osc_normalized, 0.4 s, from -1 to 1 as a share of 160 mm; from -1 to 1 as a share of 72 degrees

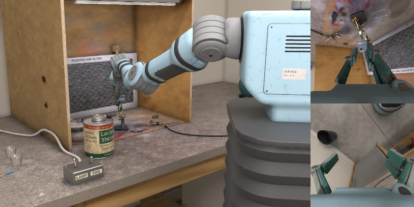R 521 -387 1066, 0 0 -100, 0 100 0, 120. L 598 552 1030, 74 12 -67, 3 98 21, 25. Camera -885 245 1353, 97 11 -23, 11 -99 0

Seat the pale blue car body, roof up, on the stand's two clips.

[0.000, 0.000, 0.000, 0.000, 0.000, 0.000, -1.00, 0.098, 0.055, -0.052, 0.001, -0.008, 0.031, 0.66]
